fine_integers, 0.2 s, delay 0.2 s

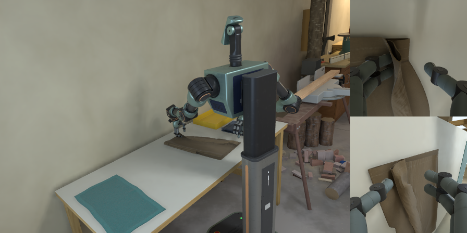R 251 -209 76, -19 71 -68, -18 65 74, 47, tips 0 -32 146, 12 31 147, -12 31 147. L 630 10 38, 9 -35 -93, 24 -90 36, 47, tips 0 32 145, 12 -31 146, -12 -31 146. Base. Camera -928 1015 876, 80 -49 -35, -55 -83 -10
25085,-20873,7612,3687,-27597,-12144,4661,0,-3238,14566,1152,3135,14652,-1151,3131,14655,63016,967,3799,27523,3653,667,4651,0,3214,14536,1152,-3149,14635,-1151,-3146,14633,0,0,0

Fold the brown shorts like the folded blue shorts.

25404,-21125,8718,3740,-27928,-11497,4673,0,-3227,14495,1152,3136,14656,-1151,3142,14648,63412,-727,4105,26698,3530,809,4679,0,3203,14539,1151,-3144,14618,-1151,-3132,14616,-2,6,-3
